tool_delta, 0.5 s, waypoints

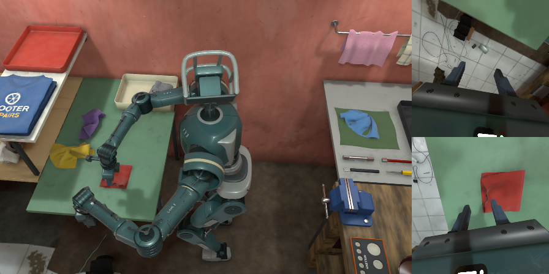R -453 1373 833, -17 98 1, -7 -3 100, 46. L -453 1332 595, 0 100 0, 100 0 9, 66. Base. Camera 2274, -1 79 61, 100 1 0

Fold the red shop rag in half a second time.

R462539508502498431500 B500500500
